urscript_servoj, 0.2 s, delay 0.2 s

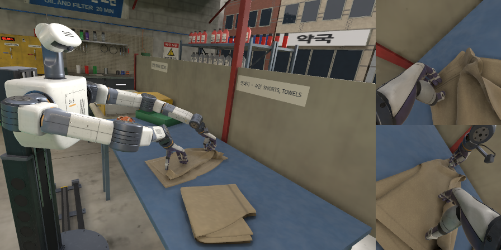R joints 84 5 -106 83 -126 47 -137, 554 138 29, 9 -9 -99, 64 77 -1, 96, tips 15 -10 123, 21 104 125, 4 104 125, -13 105 122, -28 100 105. L joints 76 36 -91 48 -122 49 -127, 757 389 19, 1 0 -100, -90 -43 -1, 24, tips 15 -28 124, 21 -66 125, 4 -66 125, -13 -61 122, -28 -63 109. Torso joints 661. Base. Camera 601 -886 580, 1 95 -30, 100 2 8
servoj([1.4598, 0.0793, -1.8435, 1.4462, -2.1945, 0.8259, -2.3885]) # right
rq_move(0) # right
set_thumb([0.015, -0.010, 0.123]) # right
set_index([0.021, 0.104, 0.125]) # right
set_middle([0.004, 0.104, 0.125]) # right
set_ring([-0.013, 0.105, 0.122]) # right
set_little([-0.028, 0.100, 0.105]) # right
servoj([1.3284, 0.6234, -1.5870, 0.8416, -2.1366, 0.8543, -2.2161]) # left
rq_move(192) # left
set_thumb([0.015, -0.028, 0.124]) # left
set_index([0.021, -0.066, 0.125]) # left
set_middle([0.004, -0.066, 0.125]) # left
set_ring([-0.013, -0.061, 0.122]) # left
set_little([-0.028, -0.063, 0.109]) # left
set_torso([0.661])
set_base([0.000, 0.000, 0.0000])

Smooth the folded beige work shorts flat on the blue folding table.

servoj([1.4430, 0.0869, -1.8448, 1.4266, -2.1771, 0.7953, -2.4103]) # right
set_little([-0.028, 0.103, 0.103]) # right
servoj([1.3224, 0.6179, -1.5869, 0.8296, -2.1280, 0.8530, -2.2250]) # left
rq_move(190) # left
set_thumb([0.015, -0.027, 0.124]) # left
set_ring([-0.013, -0.061, 0.121]) # left
